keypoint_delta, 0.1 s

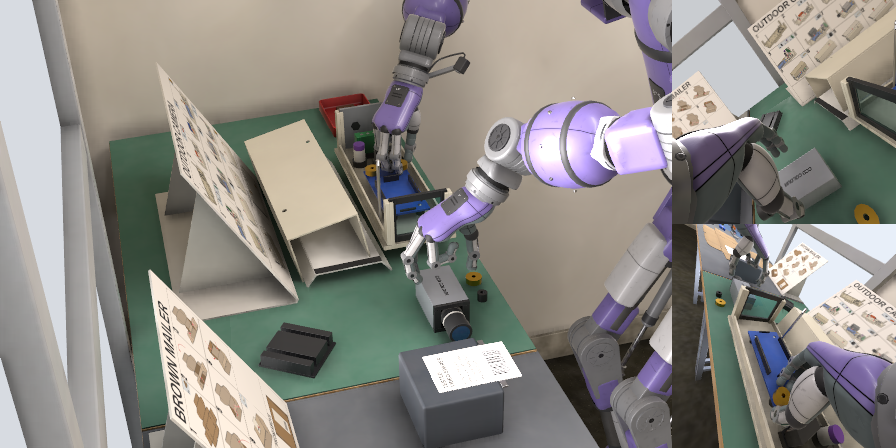R 60 923 1673, 0 100 2, -58 1 -82, 29, tips 15 25 125, 24 69 126, 6 69 126, -10 41 63. L 105 916 1323, 0 100 0, 97 0 23, 70, tips 15 -4 125, 24 -89 126, 7 -90 125, -10 -41 66. Base. Camera 959, -3 53 85, 100 6 0

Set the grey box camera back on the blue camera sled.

R498499500486500510514500487t500500500i500500500m501501500r500500502 L500500500t500500500i500500500r500500500 B500500500
